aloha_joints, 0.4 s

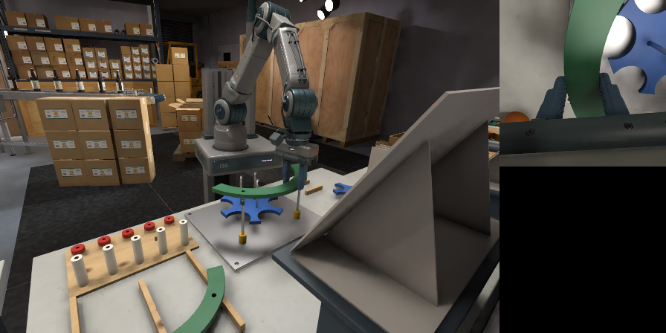R joints -23 31 -25 108 18 45 52, 544 31 171, 0 0 -100, -90 -43 0, 38. Torso joints 562. Base. Camera 1098 -338 470, -86 36 -36, 38 93 2
[-0.406, 0.541, -0.441, 1.881, 0.323, 0.787, 0.912, 0.34, 0.562, 0.000, 0.000, 0.000]

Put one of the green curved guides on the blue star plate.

[-0.404, 0.554, -0.436, 1.887, 0.328, 0.770, 0.909, 0.25, 0.562, 0.000, 0.000, 0.000]
